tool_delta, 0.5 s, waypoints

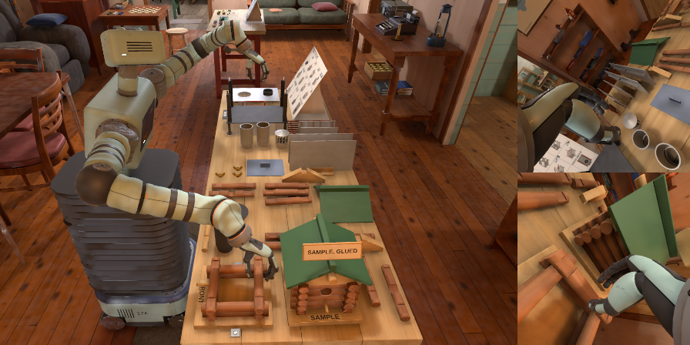R 0 749 597, -5 95 -30, 100 4 -3, 31, tips 11 17 104, 17 60 105, 3 61 105. L -9 506 1373, 0 100 0, -97 0 25, 33, tips 13 -17 105, 18 -62 105, 4 -62 105. Base. Camera 836, 0 58 82, 100 0 0

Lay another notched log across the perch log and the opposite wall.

R478497428500500500502t501500500i500501500m500501500 L500500500500500500501t500501499i500500500m500500500 B500500500
